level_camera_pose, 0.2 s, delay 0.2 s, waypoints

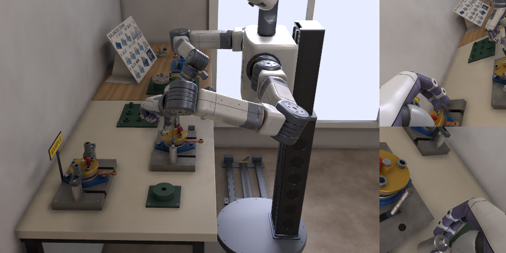R -65 738 1478, 0 100 1, -91 0 -41, 18, tips 16 29 124, 24 62 125, 7 62 126, -10 43 56, -22 42 51. L -95 562 1028, -16 95 26, 50 31 -81, 38, tips 15 -20 124, 24 -73 125, 6 -73 125, -10 -40 66, -22 -39 59. Camera 842, -1 48 88, 100 1 0
R484684620500600501409500459018t500500500i500500500m500500500r500500500l500500500 L476640507484595526550531419038t500500500i500500500m500500500r500500500l500500500

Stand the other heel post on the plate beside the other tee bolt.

R484685606499600502401500485003t501523492i498490497m499487495 L476640507483595526550531419038t500501500i500499500r500499499
